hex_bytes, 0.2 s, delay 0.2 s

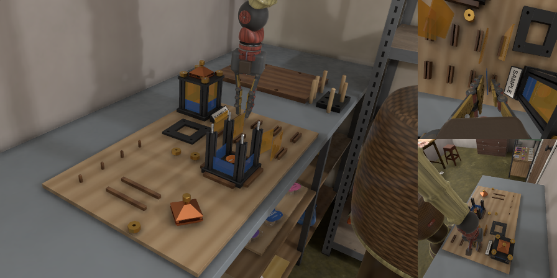R 129 483 1031, 0 100 0, -95 0 31, 17. Camera 546, 2 50 87, 100 -5 0

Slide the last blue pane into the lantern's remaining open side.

8057FC804800800800DF0
